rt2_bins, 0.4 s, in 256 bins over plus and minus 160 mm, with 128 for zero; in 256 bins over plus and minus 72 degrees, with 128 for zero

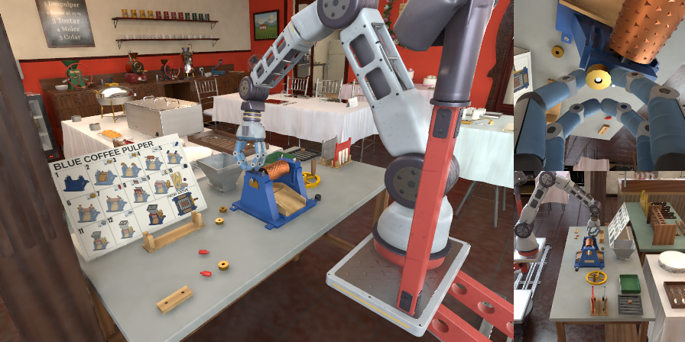R 804 66 181, -9 24 -97, -94 -35 1, 21, tips 18 -20 147, 18 18 147, -18 8 143, -18 -7 143. Base. Camera 107 699 550, 67 -64 -38, -70 -71 -3

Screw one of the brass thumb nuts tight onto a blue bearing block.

0 130 129 128 129 128 106 241 128 126 129 128 131 129 128 132 129 128 125 129 128 128 128
